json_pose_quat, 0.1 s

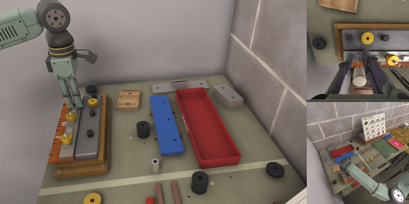R 812 58 65, 0 0 -100, -81 -58 0, 29. Base. Camera 391 -442 484, 71 39 -59, 47 -88 -3
{"arm": {"position": [0.812, 0.058, 0.065], "rotation": [0.000, -0.889, 0.458, -0.001], "gripper": 0.029}, "base": [0.000, 0.000, 0.000]}

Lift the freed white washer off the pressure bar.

{"arm": {"position": [0.812, 0.058, 0.064], "gripper": 0.019}}
